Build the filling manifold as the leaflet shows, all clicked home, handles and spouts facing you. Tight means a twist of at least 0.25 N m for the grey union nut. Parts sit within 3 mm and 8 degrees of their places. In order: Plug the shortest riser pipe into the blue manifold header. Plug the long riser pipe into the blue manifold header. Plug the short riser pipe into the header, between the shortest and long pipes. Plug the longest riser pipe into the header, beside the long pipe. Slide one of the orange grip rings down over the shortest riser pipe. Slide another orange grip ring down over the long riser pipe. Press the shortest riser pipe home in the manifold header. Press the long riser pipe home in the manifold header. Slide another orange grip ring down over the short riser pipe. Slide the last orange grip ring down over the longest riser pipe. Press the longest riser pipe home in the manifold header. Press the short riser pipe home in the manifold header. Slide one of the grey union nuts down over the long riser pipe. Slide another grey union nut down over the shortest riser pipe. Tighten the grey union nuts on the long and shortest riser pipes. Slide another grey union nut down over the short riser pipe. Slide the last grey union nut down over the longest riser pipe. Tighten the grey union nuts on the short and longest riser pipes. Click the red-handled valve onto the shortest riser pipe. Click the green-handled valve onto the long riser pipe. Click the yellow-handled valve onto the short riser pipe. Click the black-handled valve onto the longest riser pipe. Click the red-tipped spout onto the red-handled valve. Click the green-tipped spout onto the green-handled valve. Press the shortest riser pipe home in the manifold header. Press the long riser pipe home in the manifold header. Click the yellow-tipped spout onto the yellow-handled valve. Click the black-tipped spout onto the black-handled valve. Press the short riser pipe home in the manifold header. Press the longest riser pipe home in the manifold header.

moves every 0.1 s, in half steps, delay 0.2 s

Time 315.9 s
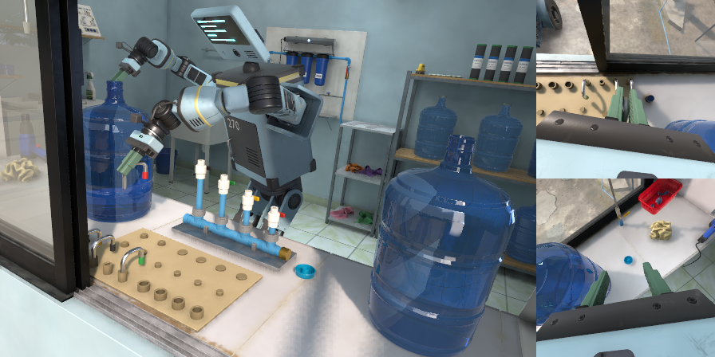C516 R335532660445574461443500582059e389510753 L400578514453574452429500571011e499515522

L500428563501514498500e505454514
L501434558501512498500
L500452543500510500500
L499470527500508500500
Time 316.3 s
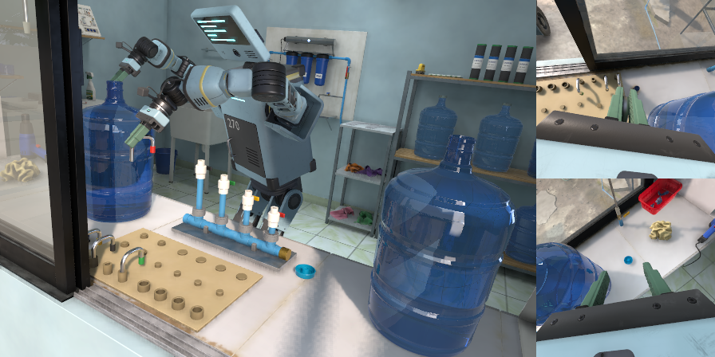C516 R335532660445574461443500582059e389510753 L400561529448574458438501579011e500506524

L500486513
hold
L500500500
hold
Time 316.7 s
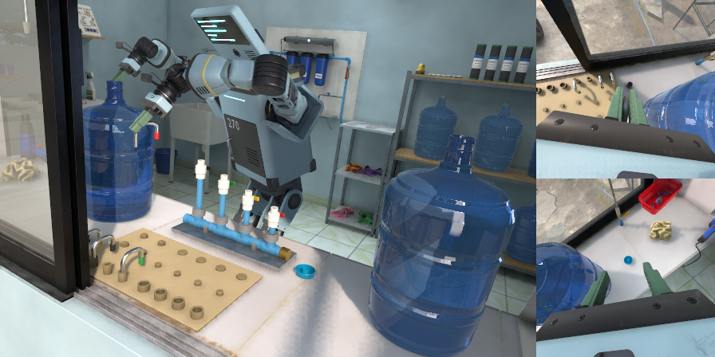C516 R335532660445574461443500582059e389510753 L400553536446574461443501582011e501502525

B499500501
B493503507
L500500500 B483507517
B471511530
B460514541
